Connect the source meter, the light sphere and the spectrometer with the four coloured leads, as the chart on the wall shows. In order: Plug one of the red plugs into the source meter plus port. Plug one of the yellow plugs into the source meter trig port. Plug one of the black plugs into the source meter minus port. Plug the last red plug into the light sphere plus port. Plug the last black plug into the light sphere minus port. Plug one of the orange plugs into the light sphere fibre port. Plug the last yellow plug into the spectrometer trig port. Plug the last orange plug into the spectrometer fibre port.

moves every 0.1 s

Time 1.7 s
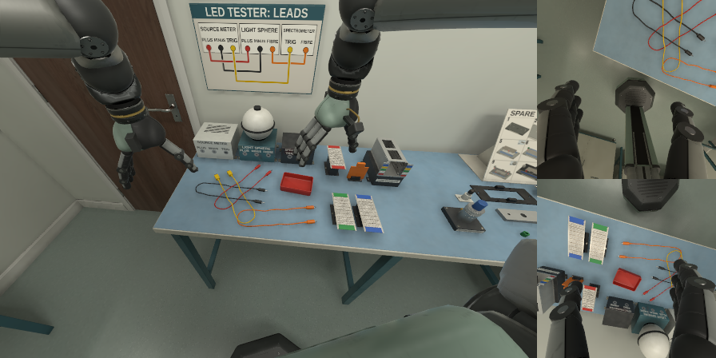C545 R536576352500600500403500476126t500425645i523574647m500574647r477574647e593496304 L433581339501600500597499523126t500576645i523426647m500426647r477426647e398496272 E487545

R500499499 L500499499
Li500498499r500498499
Li500490495r500490495
Li500486493r500486493
Li500480489r500480489
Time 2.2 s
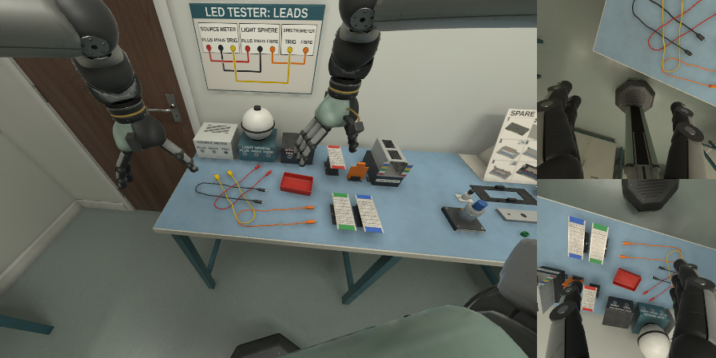C545 R536576352500600500403500476126t500425645i523574647m500574647r477574647e592496304 L433581339500600500597499523126t500576645i523416642m500426647r477416642e398496272 E487545

Li500485491r500485491
Li500487491r500487491
Li500491492r500491492
hold
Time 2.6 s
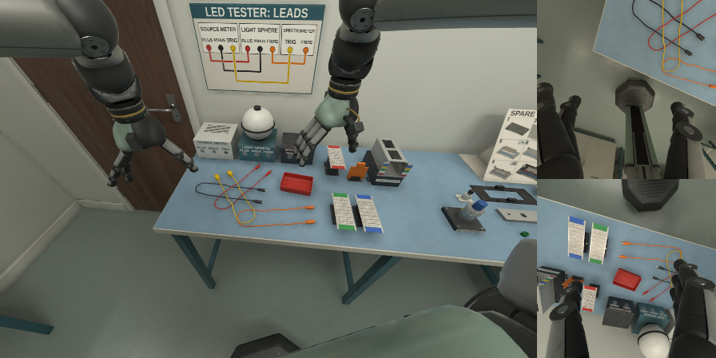C545 R536576352500600500403500476126t500425645i523574647m500574647r477574647e592496304 L433581339500600500597499523126t500576645i523400631m500426647r477400631e398496272 E487545

Li500496497r500496497
B502500496
B507500486
L500500499 B513499471
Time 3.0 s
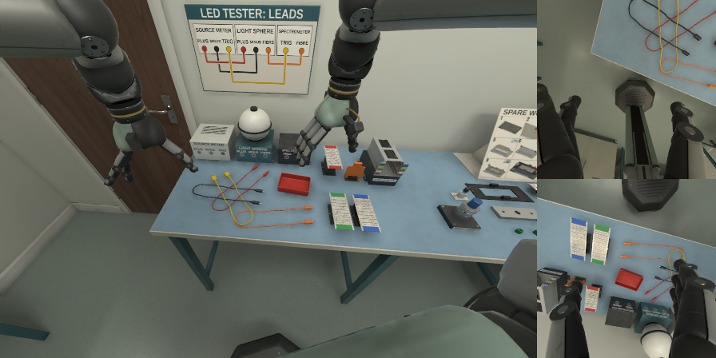C545 R536576353500600501403500476126t500425645i523574647m500574647r477574647e592496305 L433581339501600501597499523126t500576645i523397629m500426647r477397629e398496271 E487545

B519498457
B525497447
B529496439
B532496431
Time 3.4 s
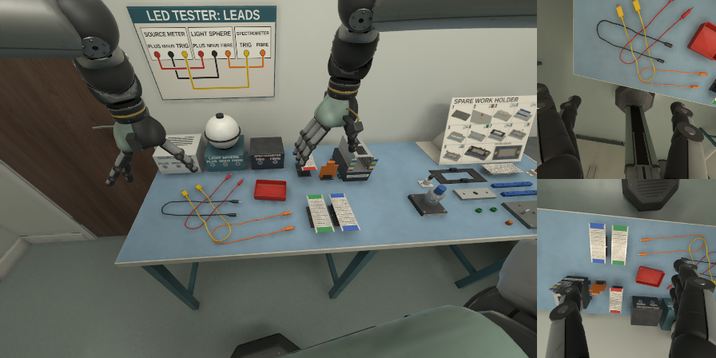C545 R536576353500600500403500476126t500425645i523574647m500574647r477574647e592496305 L433582339501600500597499523126t500576645i523397629m500426647r477397629e399496272 E487545

B532496428
B532496428
B531496430
B528496437
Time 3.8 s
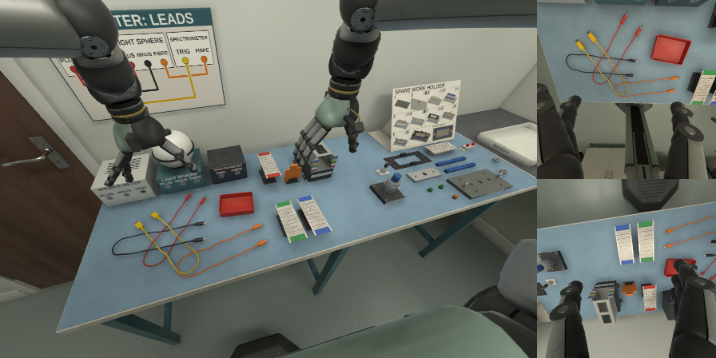C546 R536576352500600500403500476126t500425645i523574647m500574647r477574647e591496304 L433581339500600500597499523126t500576645i523397629m500426647r477397629e397496267 E487545

B525497445
B520498456
B514499468
B508499482
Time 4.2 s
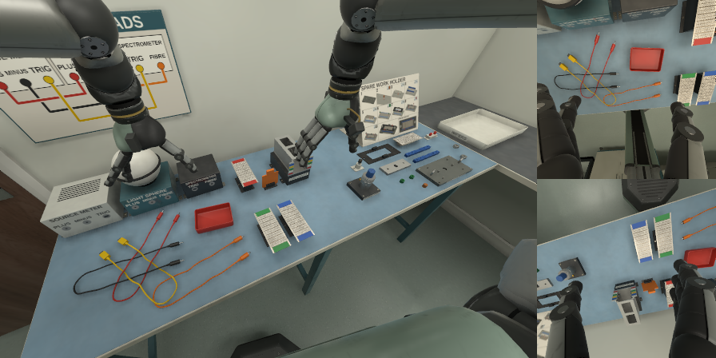C546 R536576352499600500403499476126t500425645i523574647m500574647r477574647e592496303 L433582338500600500597500523126t500576645i523397629m500426647r477397629e398495269 E487545

hold
hold
hold
R499500499
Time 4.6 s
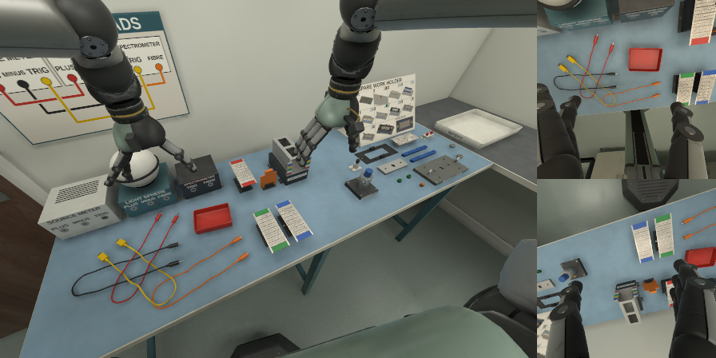C545 R536576352500600501403500476126t500425645i523574647m500574647r477574647e593496304 L433581339500600500597499523126t500576645i523397629m500426647r477397629e398496272 E487545

hold
hold
hold
hold
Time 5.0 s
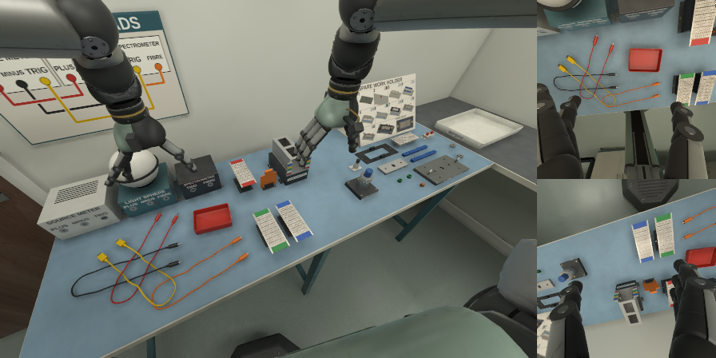C546 R536576352500600500403500476126t500425645i523574647m500574647r477574647e592496304 L433582339500600500597500523126t500576645i523397629m500426647r477397629e398496272 E487545

hold
hold
E507501
E528504
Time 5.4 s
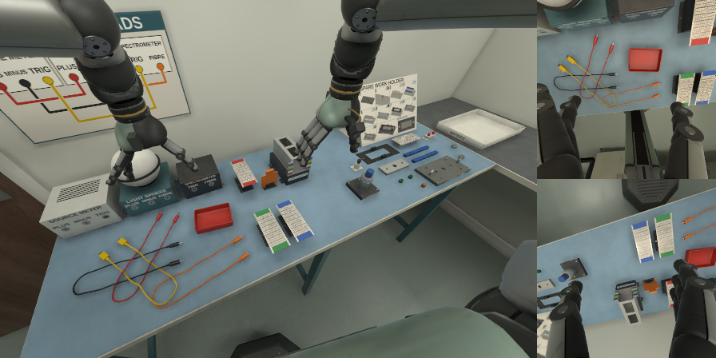C546 R537576352500600500402500478126t500425645i523574647m500574647r477574647e594496302 L435581340500600500598499522126t500576645i523397629m500426647r477397629e399496273 E487545

E560508
E593512
E617514
E625515
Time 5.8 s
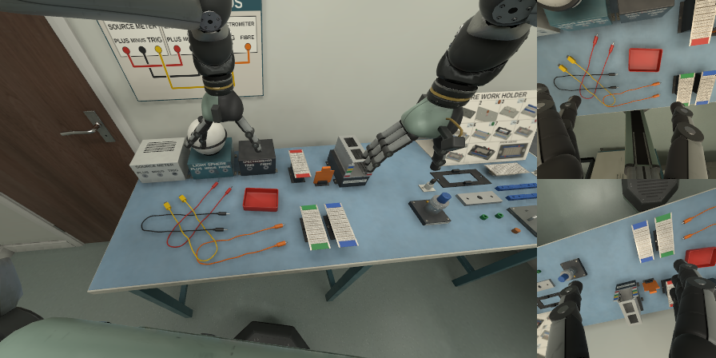C548 R582575328500600500402500517126t500425645i523574647m500574647r477574647e614495261 L482580357501600500598499482126t500576645i523397629m500426647r477397629e423495309 E510548

E617514
E591512
E556507
hold
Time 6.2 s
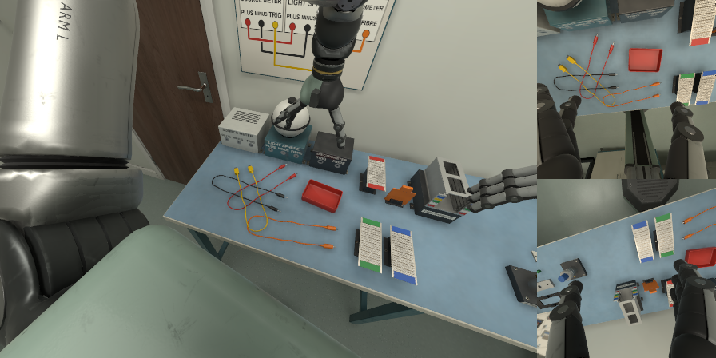C551 R612574291500600500415500553126t500425645i523574647m500574647r477574647e617494217 L530580355500600500585499447126t500576645i523397629m500426647r477397629e458494332 E532551

hold
hold
hold
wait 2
L498503501t500498500m500502500
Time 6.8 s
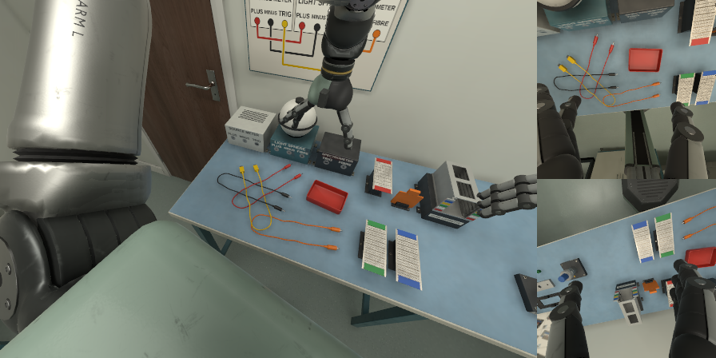C551 R613574289500600501416500554126t500425645i523574647m500574647r477574647e617494214 L532580354501600500584499445126t500575645i523397629m500426647r477397629e460494333 E533551

L497507503500498500500t500495500m500505500
L495511505500494500500t500492500m500508500
L495514506500489500500t500490500m500510500
L495515507500484500500t500490500m500511500
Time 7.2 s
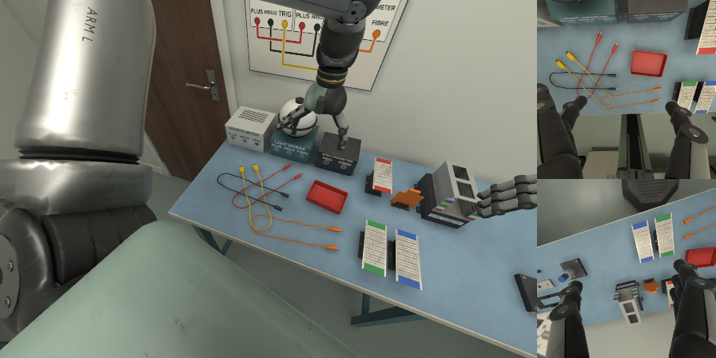C551 R613574289500600501416500554126t500425645i523574647m500574647r477574647e617494214 L531584356500600500588500453116t500568645i523397629m500434647r477397629e459497336 E533551

L495514507500479501500t500491500m500511500
L494514506500474501500t500493500m500511500
L495515506500471501500t500494500m500511500
L495516507500469501500t500494499m500511499
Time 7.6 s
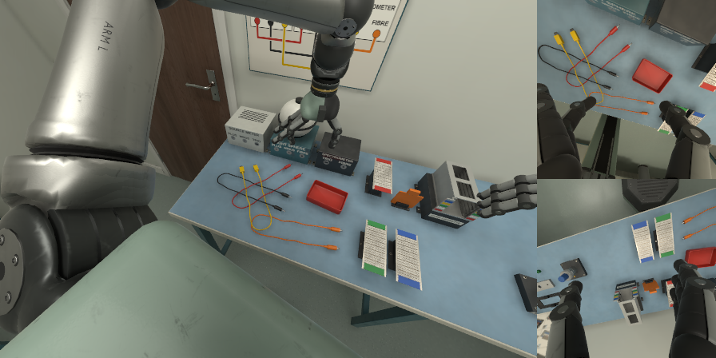C551 R613574289500600501416500554126t500425645i523574647m500574647r477574647e617494214 L529592360499600499600501495091t500558646i523397629m500449647r477397629e459502340 E533551

L494516508500468501500t500493499m500511496
L494516507499468500500t500492499m500511491
L495515507499468500500t500492500m500511488
L494515507499468500500t500491498m500510488e500513507
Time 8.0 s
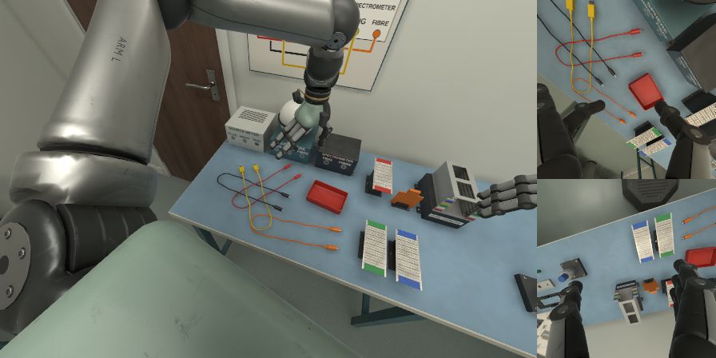C551 R613574289500600500416500554126t500425645i523574647m500574647r477574647e617494214 L527599363499600496590502543068t500550645i523397629m500465637r477397629e458509344 E533551

L494516507500468500500t500491495m500510492
L495516506500469500500t500490492m500510496
L495515507499469500500t500491489m500510498
L494515507499468500500t500490488m500506500
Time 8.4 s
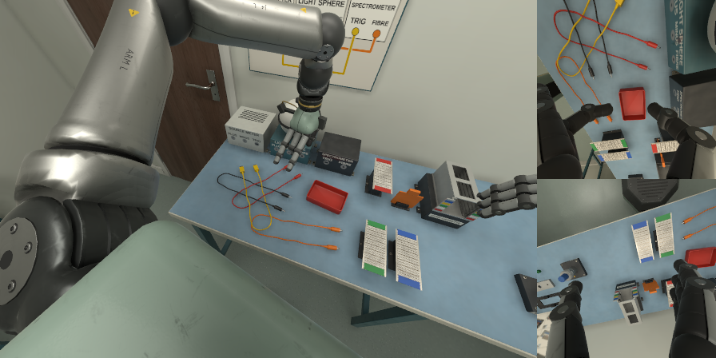C551 R613574289500600501416500554126t500425645i523574647m500574647r477574647e617494214 L525607367501600495560503580044t500537636i523397629m500476631r477397629e456515347 E533551

L494515508499468500500t500490491m500505500
L494515508499469500500t500492495m500503500
L494515508499469499500t500493498
L494514508499468499500t500494500
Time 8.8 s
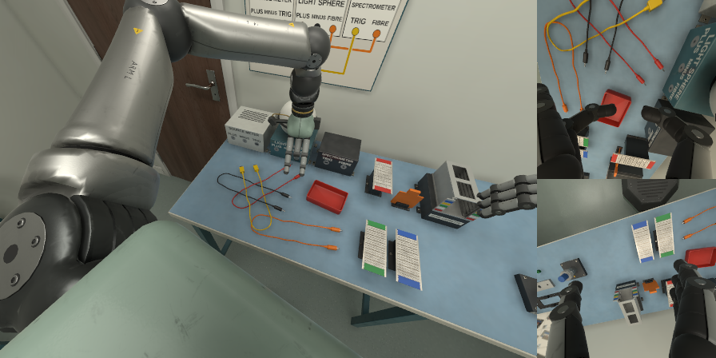C551 R613574289500600501416500554126t500425645i523574647m500574647r477574647e617494214 L523614371504600494516505599031t500528628i523397629m500479631r477397629e453523350 E533551

L493513508500468499500t500493501e493513504
L493513508500468499500t500497500m500504499e493511503
L494513508500470499500t500493497i500503502m500511494r500503502
L494511509500473499500t500499500i500501500m500499500r500501500
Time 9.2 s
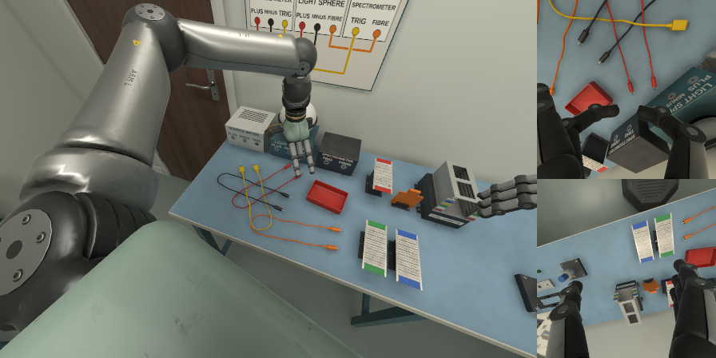C551 R613574289500600501416500554126t500425645i523574647m500574647r477574647e617494214 L520619375507600496469506595019t500522628i523399631m500486628r477399631e449528351 E533551

L494511508500475499500t500499500i500499499m500497501r500499499
L494510508500479499500t500500501
L494510508500484499500
L492514512500488499500
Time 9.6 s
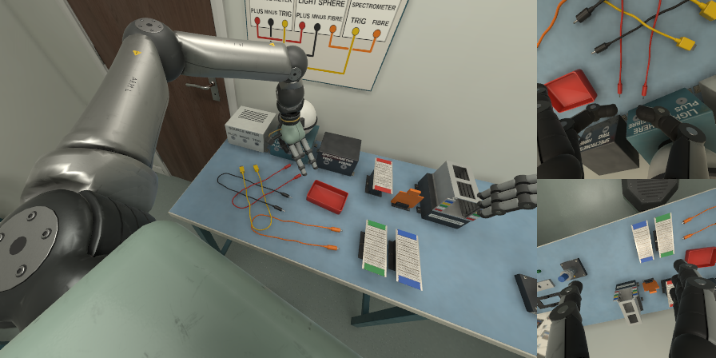C551 R613574289500600501416500554126t500425645i523574647m500574647r477574647e617494214 L518625379510600498443507582023t500522629i523397629m500481630r477397629e446533352 E533551

L490519515500492500500
L490523515
L491525514
L493522511
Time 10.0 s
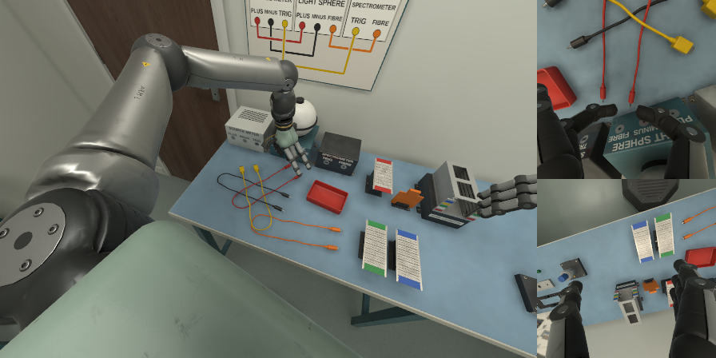C551 R613574289500600500416500554126t500425645i523574647m500574647r477574647e617494214 L514635386509600498439507579023t500521629i523397629m500481630r477397629e446538353 E533551

L495517507
L497512503
L498506501
L499503500e505498500
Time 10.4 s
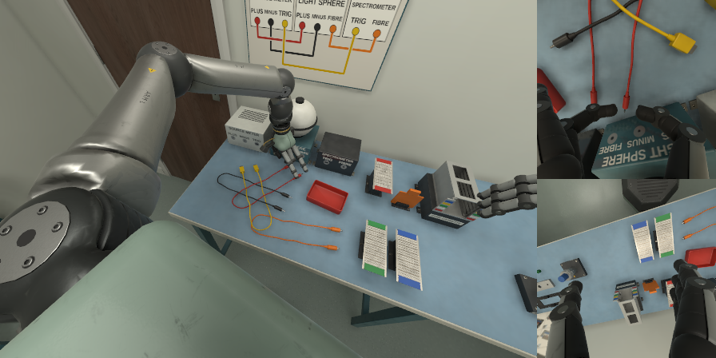C551 R613574289500600500416500554126t500425645i523574647m500574647r477574647e617494214 L513640388509600499439507579023t500521629i523397629m500481630r477397629e446542353 E533551

Le504497500
hold
hold
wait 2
L499498498
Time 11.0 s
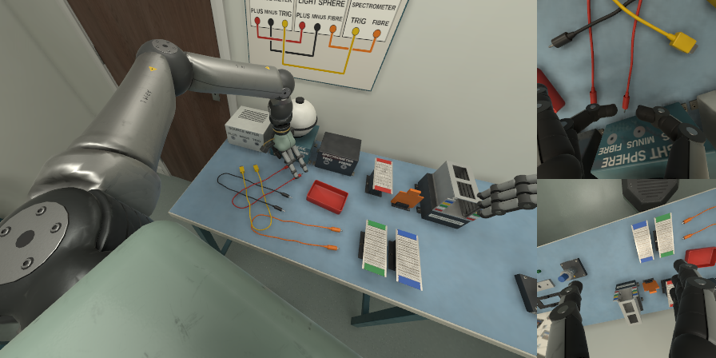C551 R613574289500600500416500554126t500425645i523574647m500574647r477574647e617494214 L513640388509600499439507579023t500521629i523397629m500481630r477397629e447541353 E533551

hold
hold
hold
L501502499t500498500
L502506499500502500500t500496499i500502502m500505498r500502502
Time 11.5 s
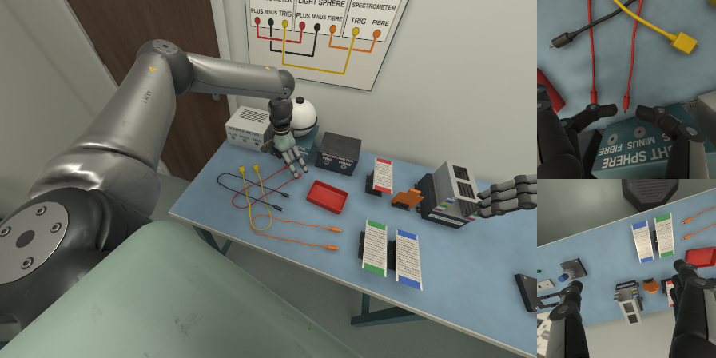C551 R613574289500600500416500554126t500425645i523574647m500574647r477574647e617494214 L513641388509600499439507579023t500521629i523397629m500481630r477397629e447541353 E533551

L503512500500503499500t500498500i500501500m500501500r500501500
L504518500500503499500t500498499i500501501m500503499r500501501
L503520499500502500500t500494498i500503503m500508497r500503503
L502519499t500500501i500499499m500501500r500499499
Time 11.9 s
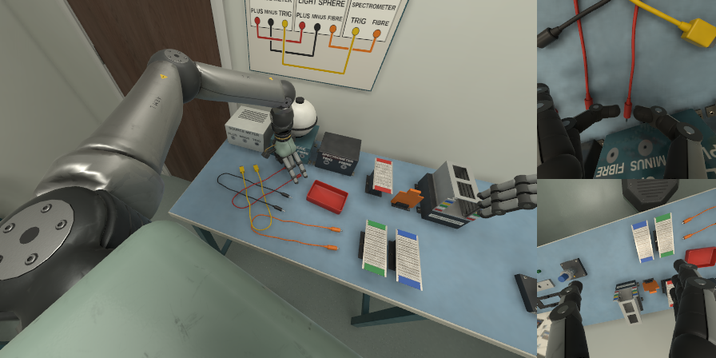C551 R613574289500600500416500554126t500425645i523574647m500574647r477574647e617494214 L515649388510600498442507581013t500517627i523399630m500486628r477399630e450545354 E533551

L500516499500501500500m500498502
L499512499
L500507499
L500504499
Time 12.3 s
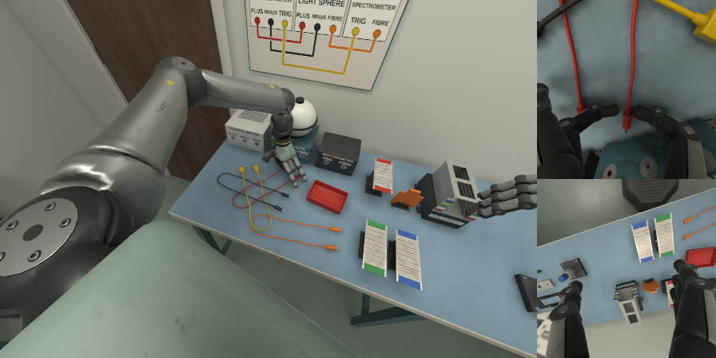C551 R613574289500600500416500554126t500425645i523574647m500574647r477574647e617494214 L515654388510599498443507582018t500519629i523398629m500483631r477398629e451548354 E533551

hold
L499500499
Lt500501500
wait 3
L499498499t500499501m500502500
L499496500t500496501m500505500
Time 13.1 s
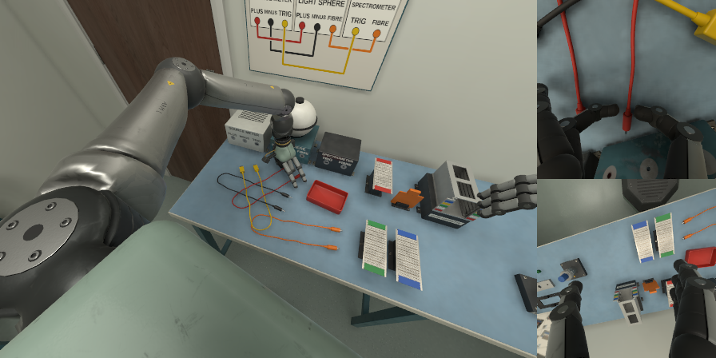C551 R613574289500600500416500554126t500425645i523574647m500574647r477574647e617494214 L515654388510600498443507582017t500519629i523398629m500483631r477398629e451548354 E533551

Lt500495500m500505500
Lt500495500m500505500
Lt500496500m500505500
Lt500497500m500505500
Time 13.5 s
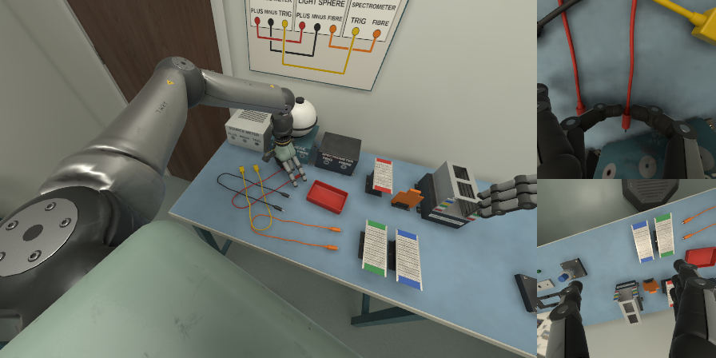C551 R613574289500600500416500554126t500425645i523574647m500574647r477574647e617494214 L515653389510600498443507582008t500514629i523398629m500489631r477398629e451548354 E533551

Lt500496500m500505500
Lt500496500m500505500
Lt500496500m500504500
Lt500500499i500501501m500503498r500500501
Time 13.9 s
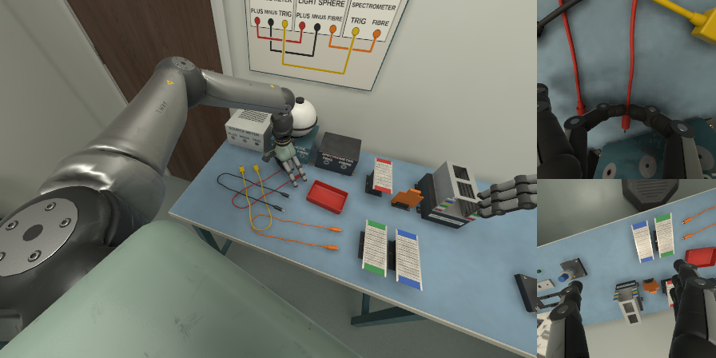C551 R613574289500600500416500554126t500425645i523574647m500574647r477574647e617494214 L515653389510599498443507582001t500511630i523398629m500492632r477397629e451548354 E533551

Lt500498497i500503503m500506495r500503503
L499500500i500505504r500506505
Lt500496497i500506505m500507496r500506505
Lt500495498i500506505r500504503
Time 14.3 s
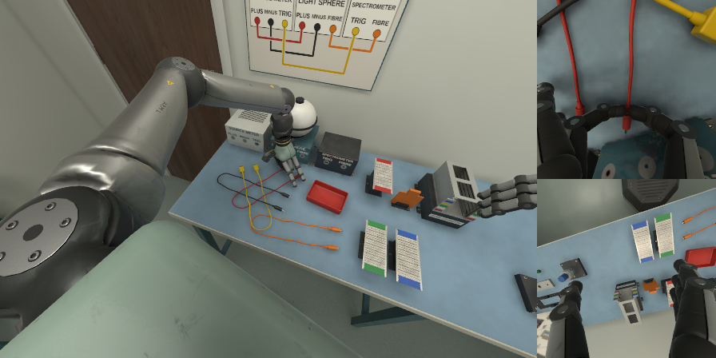C551 R613574289500600500416500554126t500425645i523574647m500574647r477574647e617494214 L515654389510600498443507582001t500512629i523402633m500493630r477405635e451548354 E533551

Li500506505m500508496r500502501
L499495499t500494497i500507505m500509495r500501501
L498489499i500506504
L495480500500499500500t500494496m500510494
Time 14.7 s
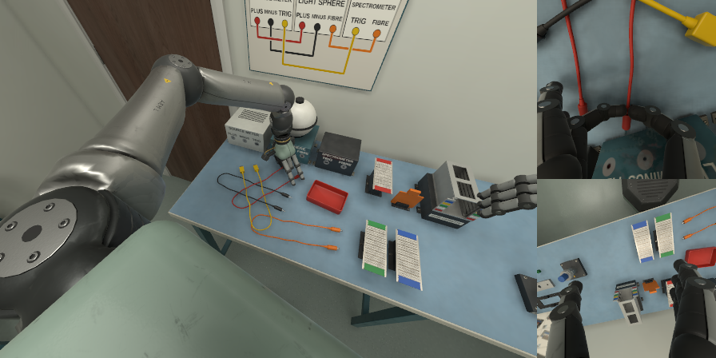C551 R613574289500600500416500554126t500425645i523574647m500574647r477574647e617494214 L514652389510600498443507582001t500511629i523409638m500493631r477409639e450547354 E533551

L491471502500497500500t500493496i500505503m500511493r500499499
L484469503499495501500i500505503m500512493r500501501
L477474503499493502500t500492495i500506503m500512492
L467484505498491503500i500505503m500513492r500503502
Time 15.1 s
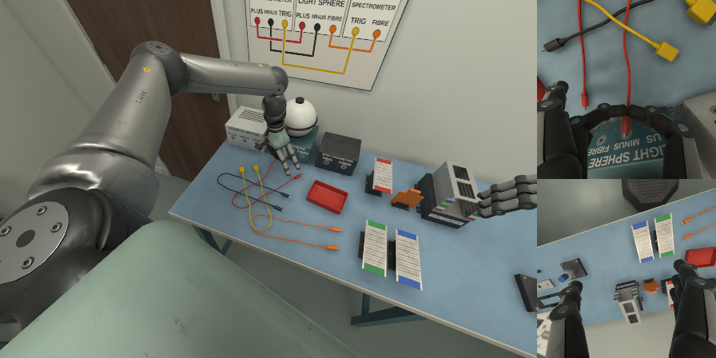C551 R613574289500600501416500554126t500425645i523574647m500574647r477574647e617494214 L506639391508600498436507576000t500511629i523415642m500493631r477409638e443541353 E533551

L458492505497491503500i500505503e479494497
L448497505497489503500i500505502e471495495
L442499505497488503500i500503501r500502501
L438499505497487503500i500502501r500503501
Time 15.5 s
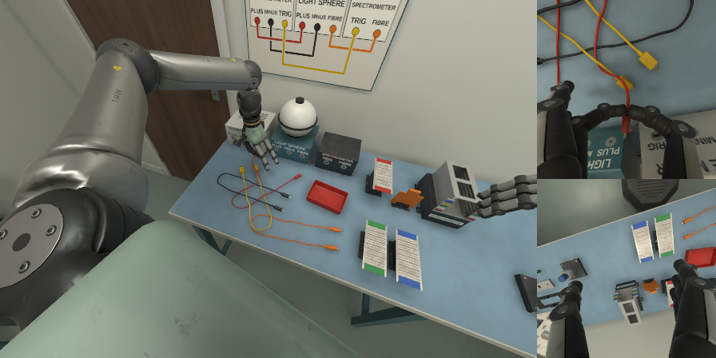C551 R613574289500600500416500554126t500425645i523574647m500574647r477574647e617494214 L483638393505600494423507564000t500511629i523421644m500493631r477412641e430540351 E533551

L439499505497487503500i500502501r500503502
L444500505497489503500r500504502
L449499505497490503500r500505503
L459499505497491502500r500502501
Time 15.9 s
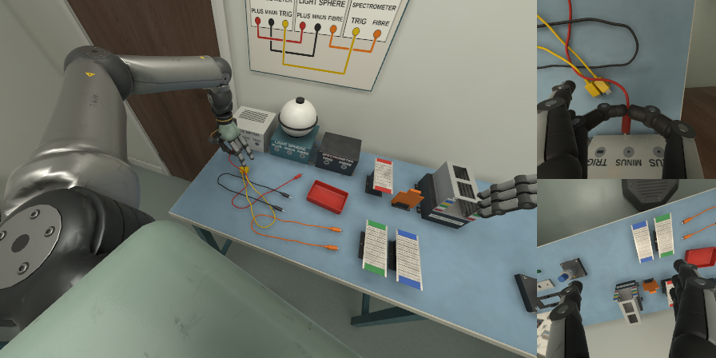C551 R613574289500600500416500554126t500425645i523574647m500574647r477574647e617494214 L459638396502599490413507549000t500511629i523422645m500493631r477417643e418541347 E533551

L468500505498492501500r500502501
L479503508499493502500
L490507513499494502500
L500508519499496501500
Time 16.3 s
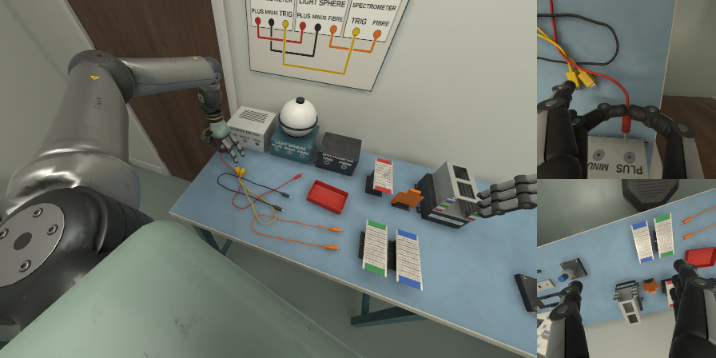C551 R613574289500600500416500554126t500425645i523574647m500574647r477574647e617494214 L451641401502599487409507540000t500511629i523422645m500493631r477418644e418543347 E533551

L506507522499497501500r500502500
L507504518
L505501510
L502498504r500502501
